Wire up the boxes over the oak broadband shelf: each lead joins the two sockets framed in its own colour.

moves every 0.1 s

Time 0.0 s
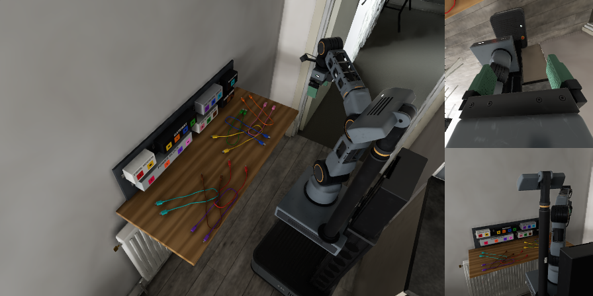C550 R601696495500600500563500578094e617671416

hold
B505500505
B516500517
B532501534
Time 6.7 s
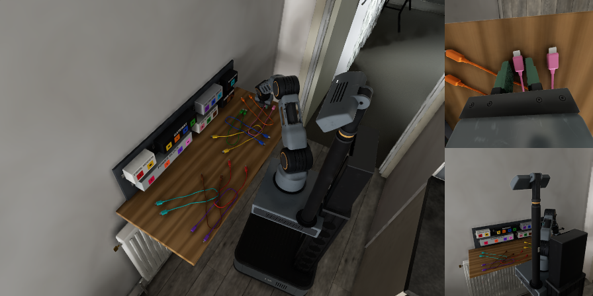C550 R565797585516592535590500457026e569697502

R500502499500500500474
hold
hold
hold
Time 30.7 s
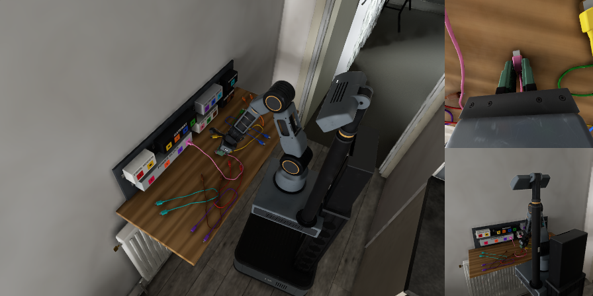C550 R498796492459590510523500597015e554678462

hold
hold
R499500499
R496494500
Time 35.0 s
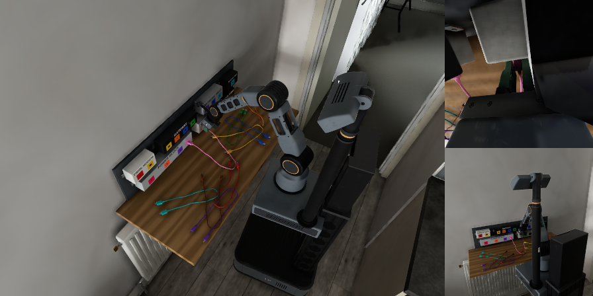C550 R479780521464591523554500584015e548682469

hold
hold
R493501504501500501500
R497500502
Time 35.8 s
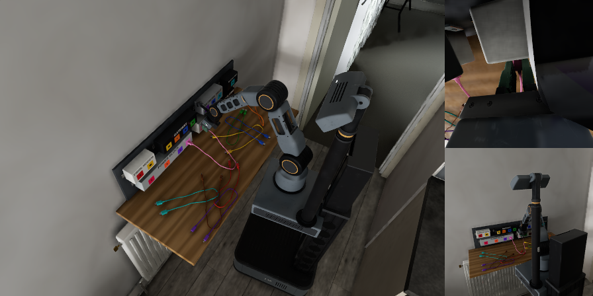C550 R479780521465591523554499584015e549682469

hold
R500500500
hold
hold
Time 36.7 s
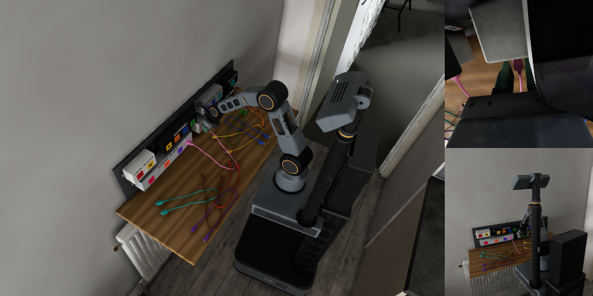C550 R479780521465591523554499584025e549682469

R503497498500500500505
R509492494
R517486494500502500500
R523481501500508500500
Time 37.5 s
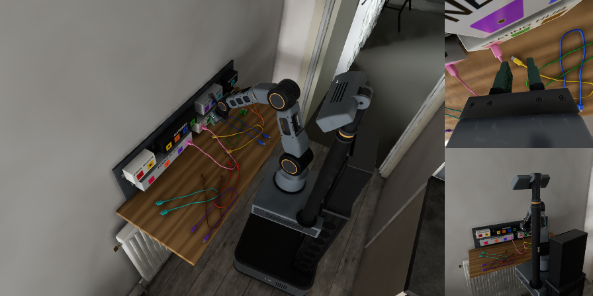C550 R492770526471591531572500569030e559676464

R521493528500520499500
R521497528500520499500
R522500528500520500500
R522501528500520500500
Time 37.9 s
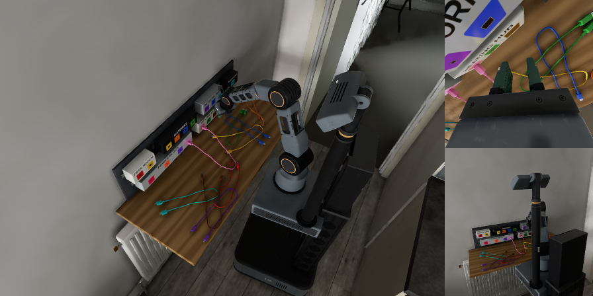C550 R501768537481591537589500546030e560677466

R523502528500520500500
R522504527501520500500
R522506527501520500500
R521507527500520500500
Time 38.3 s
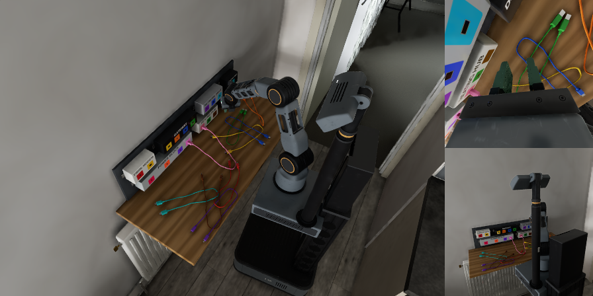C550 R510770549492591541598500519030e559679472

R521509526500519500500
R521512525500519500500
R520514524500520500500
R519517523500520499500
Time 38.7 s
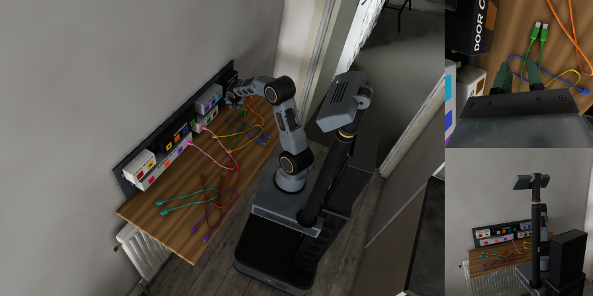C550 R519775559504591541600500490030e557683479

R519518521501519499500
R517517519501518500500
R515514517500515500500
R512511514500511500500
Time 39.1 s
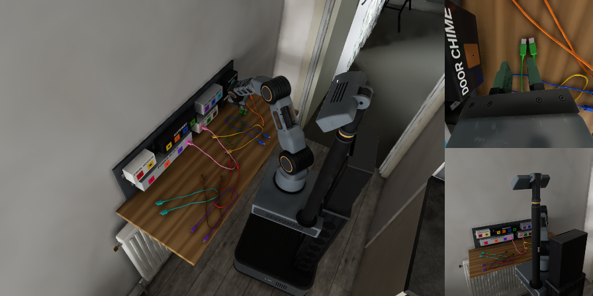C550 R526782567515591539594499465030e555689487

R509507510500506500500
R505503504501503500500
hold
R500500499500500500500
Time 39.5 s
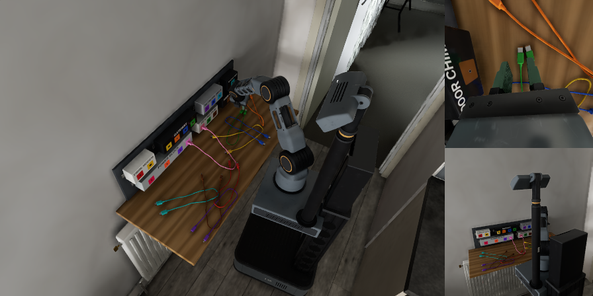C550 R529784570517591539591500460030e555690489

R500500500
hold
hold
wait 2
R497503497499502500508
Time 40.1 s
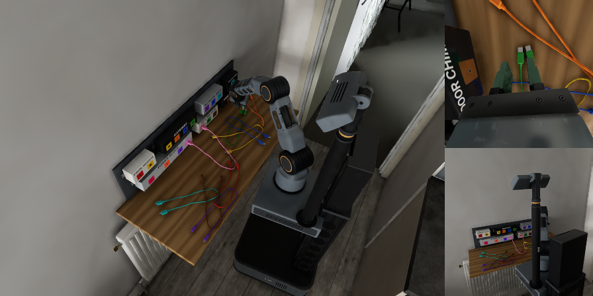C550 R529784570517591538592500460030e555690489

R494506494499505501500
R492510492498507502500
R492512491498508502500
R493515491498508501500
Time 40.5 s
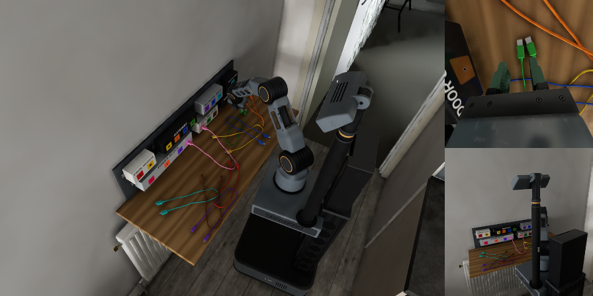C550 R526787567519592535588500452038e553692490

R493518492498506501500
R496519495499504501500
R500518497
R506512497
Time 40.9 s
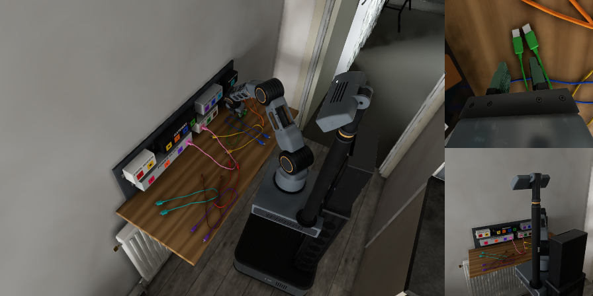C550 R524795564520593532584500446038e550695492

R509505495
R509501495
R507500496
hold
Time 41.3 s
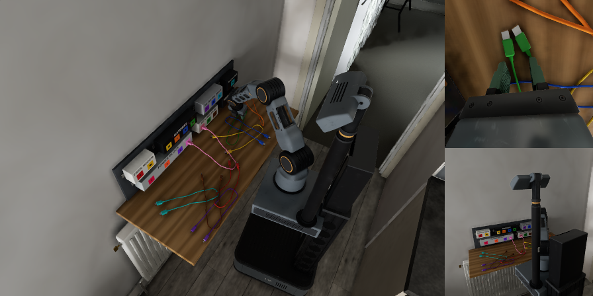C550 R527796563520593532584500446038e551694492

hold
hold
hold
hold
R494500503
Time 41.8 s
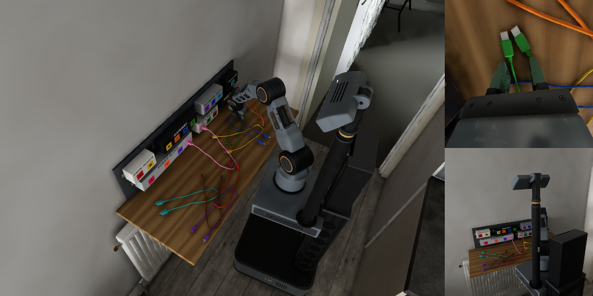C550 R528796563520593532584500446038e551694492

R490500508
R491501513
R497501515
R505501512
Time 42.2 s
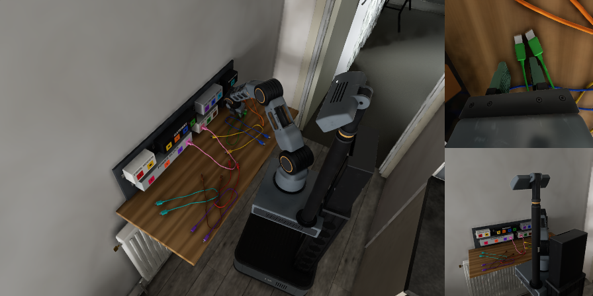C550 R525796567520593532584500446038e550697494

R510500507
R509501504
R506501504
hold
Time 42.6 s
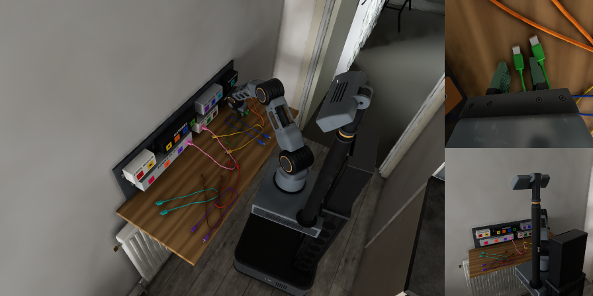C550 R528797569520593532584500446038e551697495

hold
R501501500500500500463
hold
hold
hold
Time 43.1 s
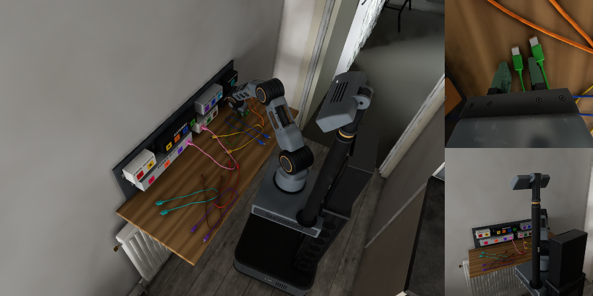C550 R528797569520593531584500446030e551697495

hold
hold
hold
hold
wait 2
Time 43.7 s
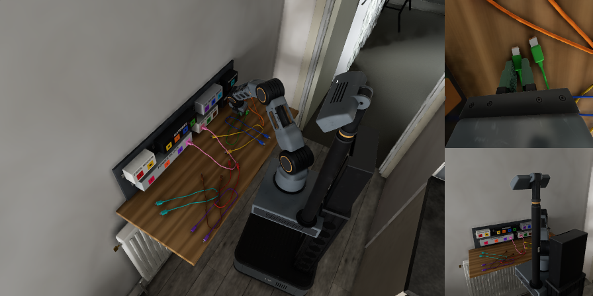C550 R529797569520593532584500446014e551697496

R496494496
R493485491
R492472487500499500500
R493461487500497500500
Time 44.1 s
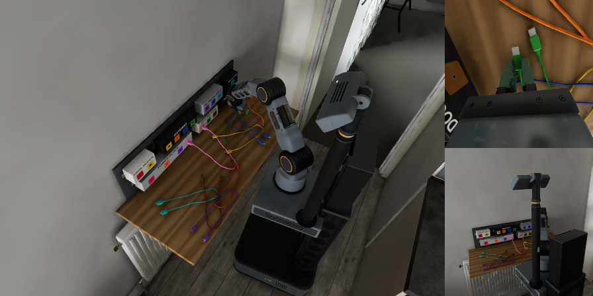C550 R526789566520593532585500447014e552694492

R496452489500491500500
R499448490500485499500
R501446491500482499500
R501446491500481499500
